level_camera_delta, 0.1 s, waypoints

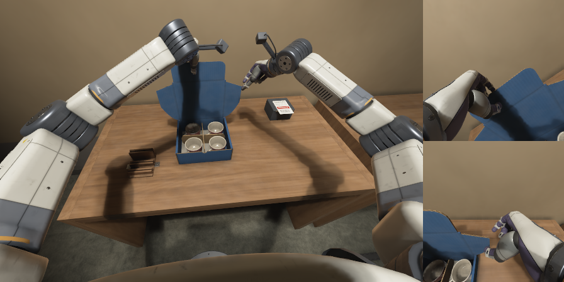R 138 331 594, -54 83 13, 23 0 97, 26, tips 15 19 124, 15 75 125, 6 44 75, -10 40 66, -21 39 60. L -64 255 581, -1 90 44, 2 44 -90, 14, tips 15 -26 124, 16 -68 125, 6 -43 75, -10 -40 66, -21 -39 60. Base. Camera 1377, 0 76 65, 100 0 0

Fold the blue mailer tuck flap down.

R500500500500500499501t500499500i500500500m500500500r500500500l500500500 L500500500500499500492t500495500i500507500m500500500r500500500l500500500 B500500500
